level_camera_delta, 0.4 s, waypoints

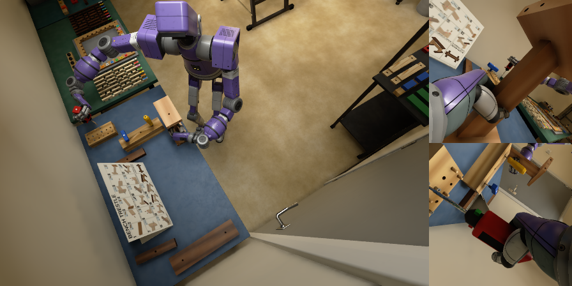R -820 1067 575, -26 5 -96, 96 4 -26, 11, tips 16 25 123, 22 54 126, 5 47 122, -12 48 121. L -325 1197 591, -51 16 85, 86 12 49, 13, tips 15 -24 124, 21 -52 126, 6 -52 125, -11 -50 119. Base. Camera 2111, -6 93 36, 100 6 0

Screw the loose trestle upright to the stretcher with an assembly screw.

R506501492501500500489t501513497i498487495r500498499 L500502500500500500487t504447472i497538476m499509495r500505498
